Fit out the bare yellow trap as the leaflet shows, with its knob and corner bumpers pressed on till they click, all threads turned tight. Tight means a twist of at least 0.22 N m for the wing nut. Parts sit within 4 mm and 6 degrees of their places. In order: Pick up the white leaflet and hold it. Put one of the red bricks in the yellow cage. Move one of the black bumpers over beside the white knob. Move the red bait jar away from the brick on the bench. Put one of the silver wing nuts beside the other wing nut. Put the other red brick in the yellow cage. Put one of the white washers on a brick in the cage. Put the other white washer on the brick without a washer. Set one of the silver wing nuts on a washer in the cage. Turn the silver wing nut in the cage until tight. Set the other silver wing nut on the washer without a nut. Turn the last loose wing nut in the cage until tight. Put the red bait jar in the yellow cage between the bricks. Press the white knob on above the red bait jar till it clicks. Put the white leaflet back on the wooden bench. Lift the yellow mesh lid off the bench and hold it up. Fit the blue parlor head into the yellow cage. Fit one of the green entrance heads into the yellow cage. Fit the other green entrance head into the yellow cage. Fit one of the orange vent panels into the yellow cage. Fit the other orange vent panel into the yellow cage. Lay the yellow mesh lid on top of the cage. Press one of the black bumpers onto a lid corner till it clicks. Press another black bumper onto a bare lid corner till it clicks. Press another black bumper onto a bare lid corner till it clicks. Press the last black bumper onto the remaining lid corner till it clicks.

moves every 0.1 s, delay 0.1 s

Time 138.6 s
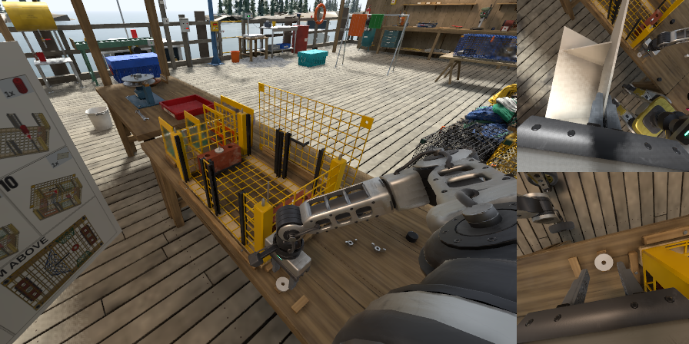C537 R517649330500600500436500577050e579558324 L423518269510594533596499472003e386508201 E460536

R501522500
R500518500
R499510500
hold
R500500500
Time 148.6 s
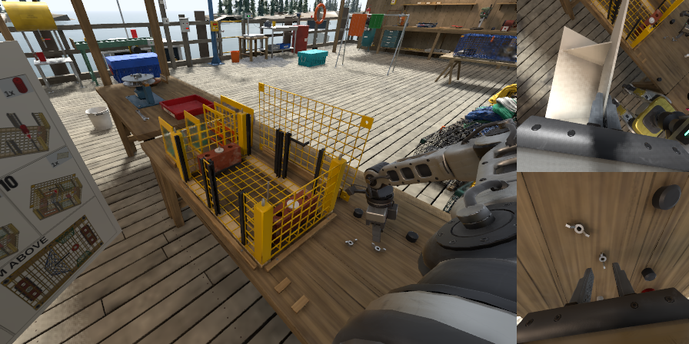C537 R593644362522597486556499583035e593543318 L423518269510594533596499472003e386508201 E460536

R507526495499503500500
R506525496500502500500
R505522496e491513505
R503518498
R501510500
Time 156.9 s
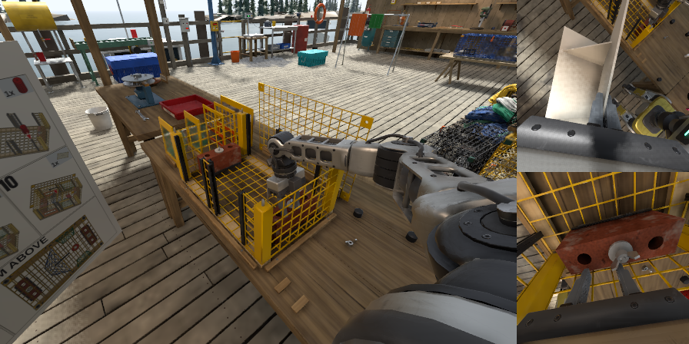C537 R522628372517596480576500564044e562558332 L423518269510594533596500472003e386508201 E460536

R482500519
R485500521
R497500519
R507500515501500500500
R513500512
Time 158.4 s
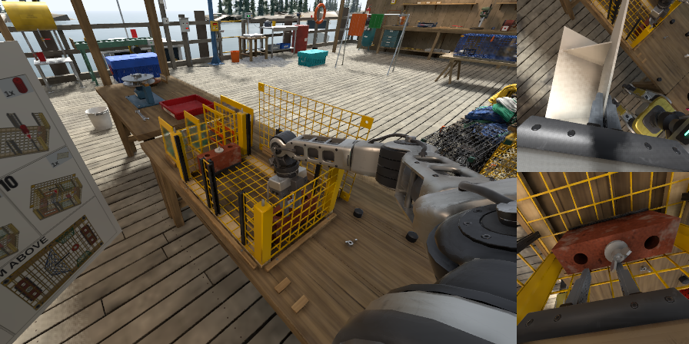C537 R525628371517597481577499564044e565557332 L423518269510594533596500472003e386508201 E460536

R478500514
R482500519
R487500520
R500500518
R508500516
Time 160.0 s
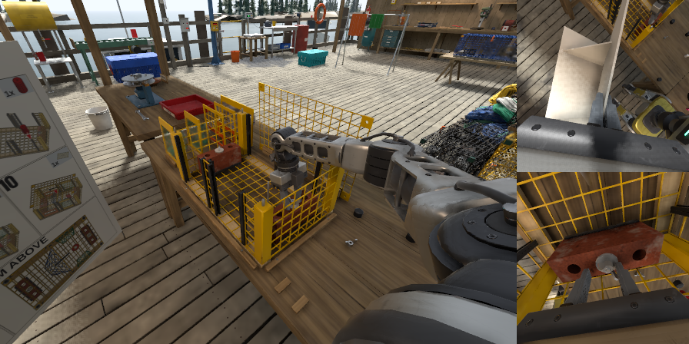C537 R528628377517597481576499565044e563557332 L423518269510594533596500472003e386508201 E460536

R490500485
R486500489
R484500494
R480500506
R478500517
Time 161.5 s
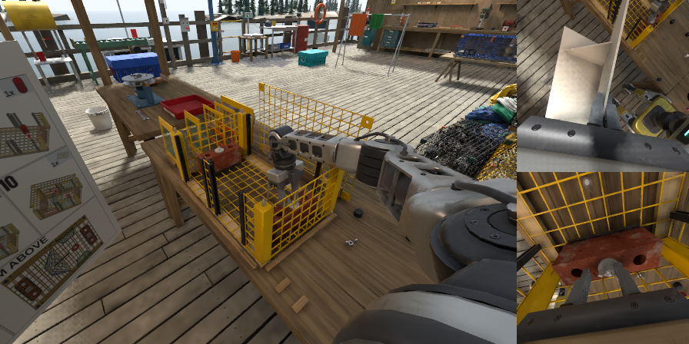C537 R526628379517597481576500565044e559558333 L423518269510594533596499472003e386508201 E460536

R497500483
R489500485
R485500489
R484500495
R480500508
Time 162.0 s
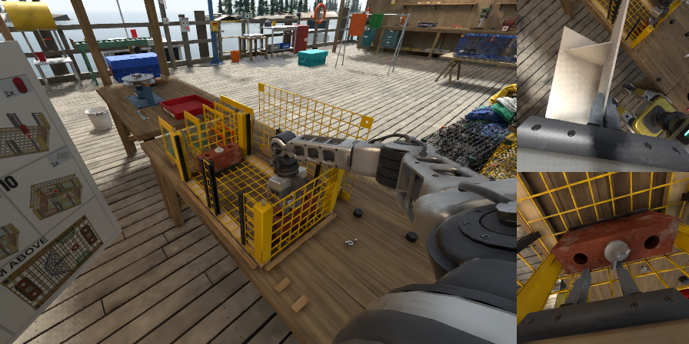C537 R524628371517597481576499564044e563558332 L423518269510594533596500472003e386508201 E460536

R478500519
R483500521
R490500518
R505500516
R513500515
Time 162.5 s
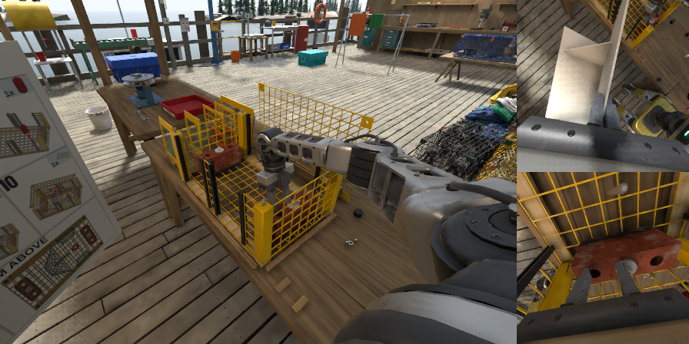C537 R517628378517597480577500564044e552559334 L423518269510594533596499472003e387508201 E460536

R515500510
R515500504
R519500491
R521499481
R516499484
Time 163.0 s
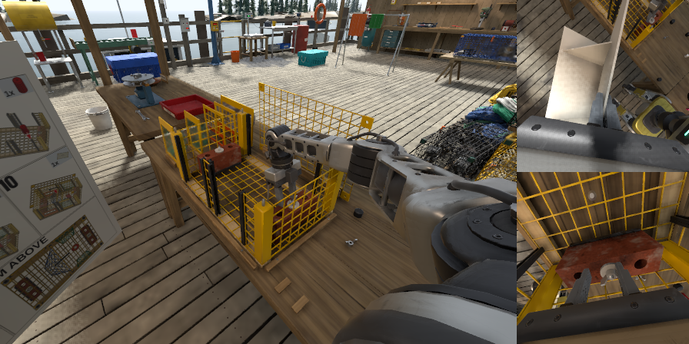C537 R525628380517597481576499565044e559558333 L423518269510594533596499472003e387508201 E460536

R506500493
hold
hold
hold
hold
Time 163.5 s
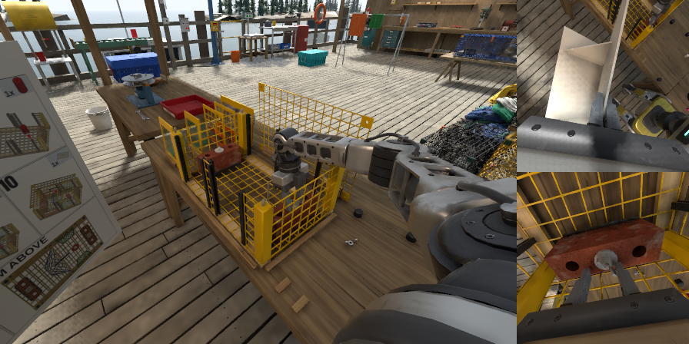C537 R528628377517597481576500564044e562557333 L423518269510594533596499472003e386508201 E460536

R500500499
R501500497
R503500495
R502500495
R500500496
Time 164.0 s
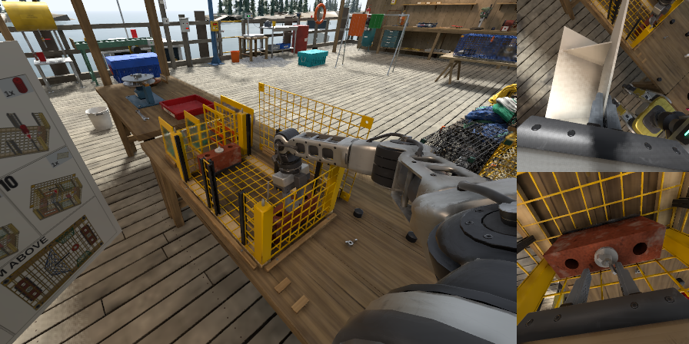C537 R529628376517597481576499565044e563557332 L423518269510594533596500472003e386508201 E460536

R499500496
R499500495
R498500495
R497500495
R496500495
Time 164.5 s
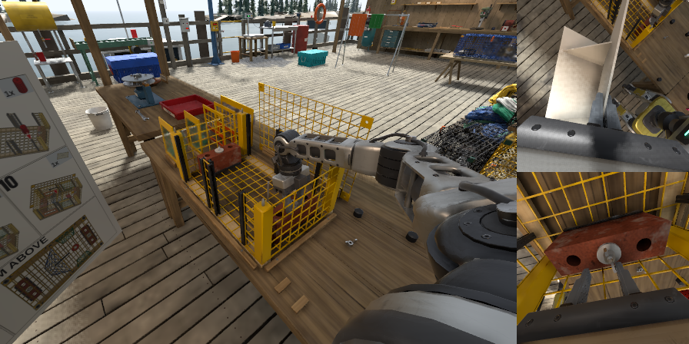C537 R528628374517597481576499564044e565557332 L423518269510594533596500472003e386508201 E460536

R495500495
R494500494
R501500500
hold
hold
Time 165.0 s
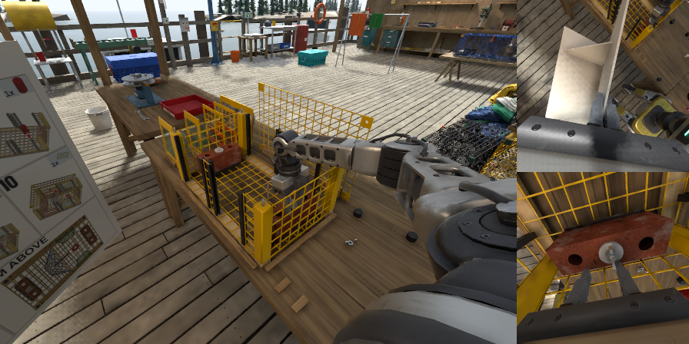C537 R528628373517597481576499564044e565557331 L423518269510594533596500472003e386508201 E460536

hold
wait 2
R499500500
R497500499
R496500498
R494500497
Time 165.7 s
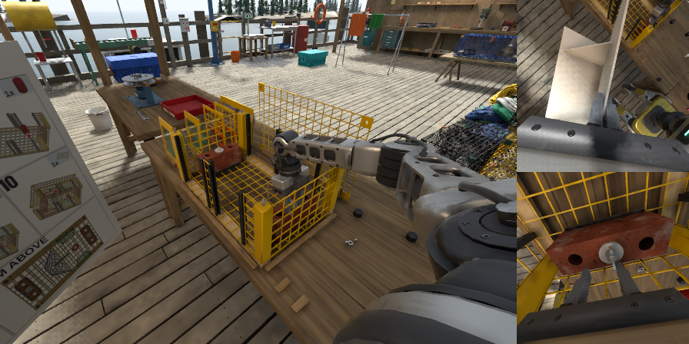C537 R528628373517597481577499564044e565557332 L423518269510594533596500472003e386508201 E460536

R493499496
R492499495
R490499494
R489499493
R487499493
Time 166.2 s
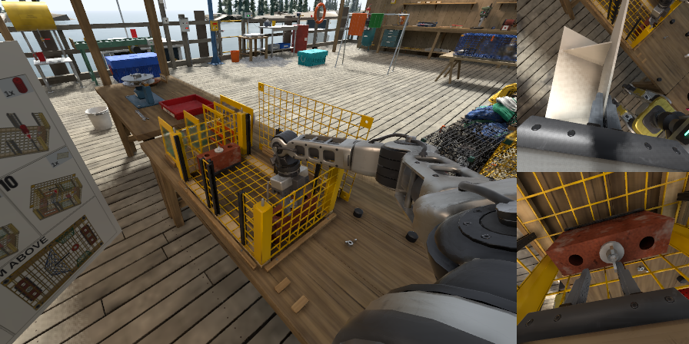C537 R527628373518597481577498564046e564557331 L423518269510594532596500472003e386507201 E460536

R486499492
R485499491
R485499492
R484499492
R482499491
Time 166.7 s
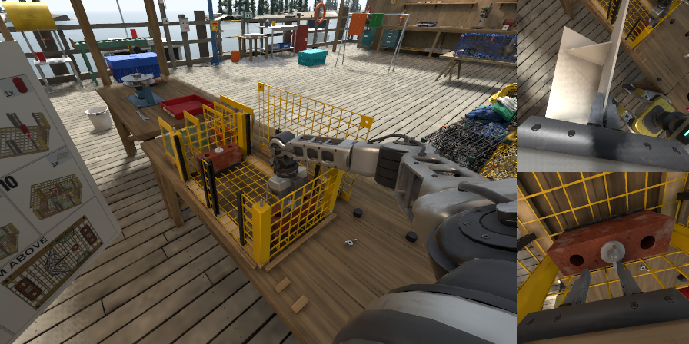C537 R526628372519596482578497563047e564557331 L423518269510594532596500472003e386507201 E460536

R499499499500500500500
R500499499500500500507
hold
hold
R498499499 L501499500
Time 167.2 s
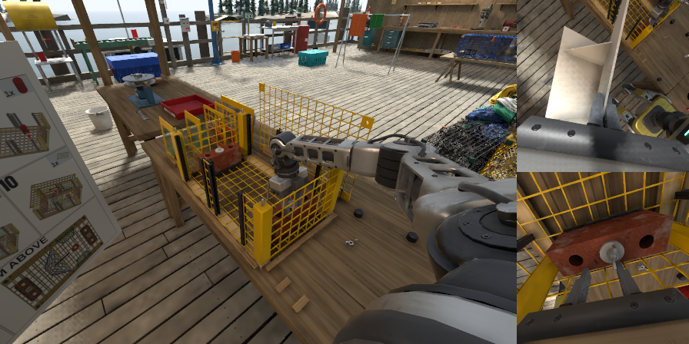C537 R527628372520596482578496562045e565557332 L423518269510594533596499472003e386508201 E460536

hold
R498494499
R498482501
R499466502500499501500
R500451502 L499499498
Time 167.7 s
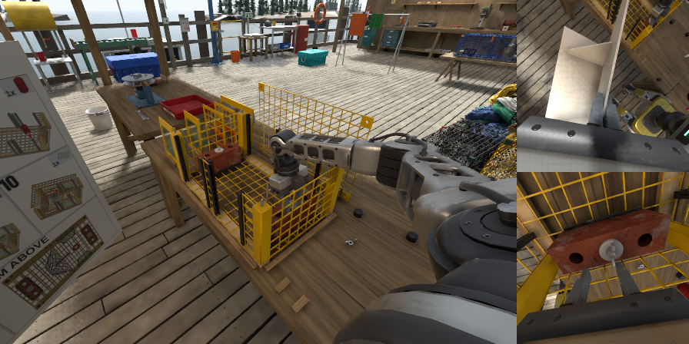C537 R526623373519596482578496563044e566555332 L424518269510594533596500472003e386507201 E460536

R503443502500498501500
R506439501499496502500 L500499500
R516443500499490504500
R535457498499478508500
R552474496499467512494
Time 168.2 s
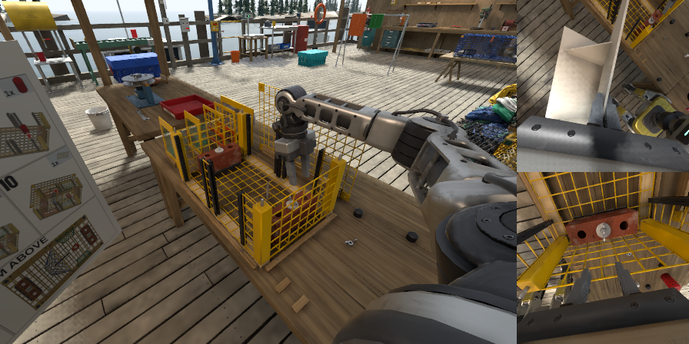C537 R532593373516597484569501572044e576544330 L423518269510594533596499472003e387508201 E460536

R560490493500460513500
R557507491502460512500
R547529489503465509500
R538546489503471506500
R532556490503476505500
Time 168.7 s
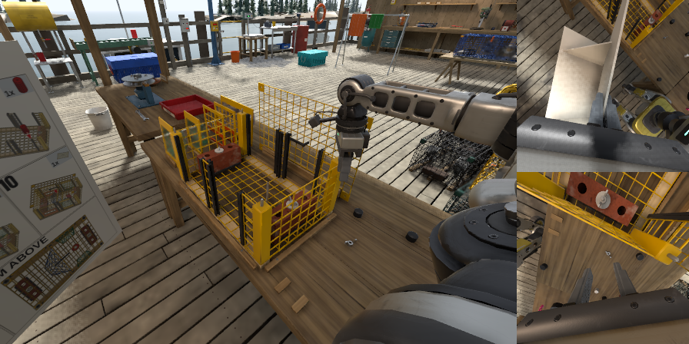C537 R558594369505600492514507599038e596533315 L423518269510594533596499472003e386508201 E460536

R527559492504480504497
R522560493504483503500
R516560494503487502500
R509559496501492501500
R504552498501496501500
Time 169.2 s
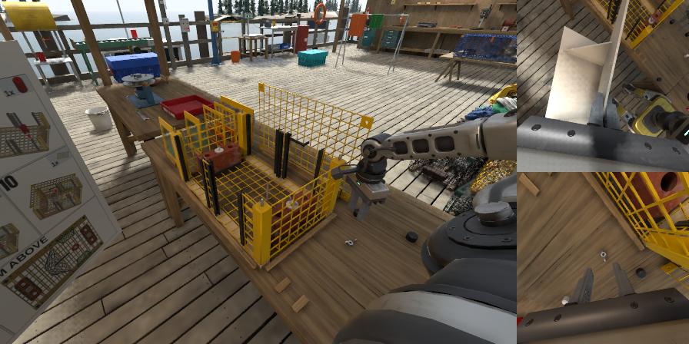C537 R572626365500600499478501597035e599531311 L423518269510594533596500472003e386508201 E460536

R502538499
R502524500501499500500
R501511500
hold
R500499500
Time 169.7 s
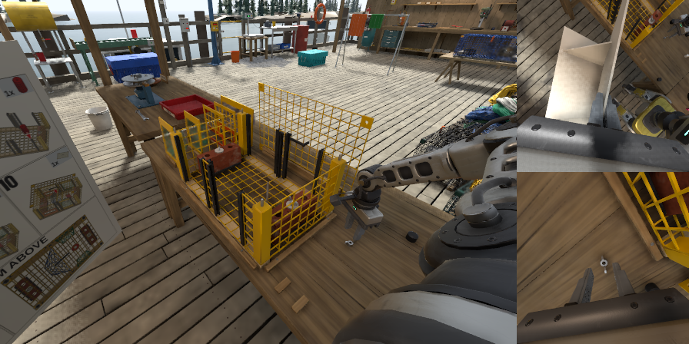C537 R573644364499600500473500596035e594539316 L423518269510594533596500472003e386507201 E460536

hold
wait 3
R503511501500501500500
R506522502500502499500
R505527501
R503526502500501500500
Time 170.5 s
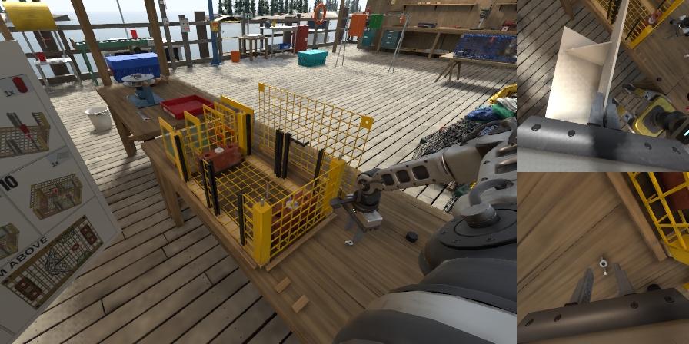C537 R574649364500600500475500597035e593542317 L423518269510594533596500472003e386508201 E460536

R502523501500501500500
R501518500
R501510499
hold
R500500500
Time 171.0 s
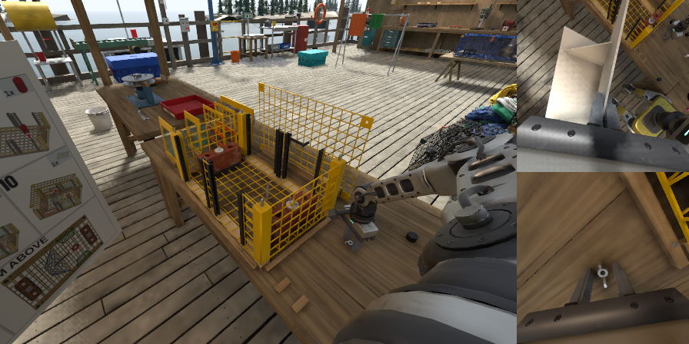C537 R575659365500600500476500597035e589550320 L423518269510594533596500472003e386507201 E460536

R499500500500500500494
hold
R500500500500500500494
hold
R500500500500500500494
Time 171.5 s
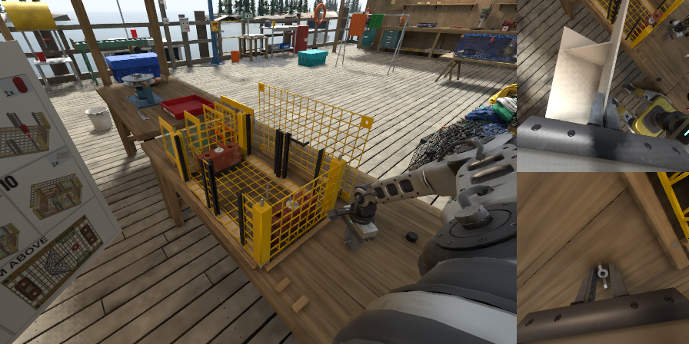C537 R575659365500600500476500597023e589550320 L423518269510594533596499472003e386508201 E460536

hold
R500500501500500500494
hold
R500500500500500500494
hold
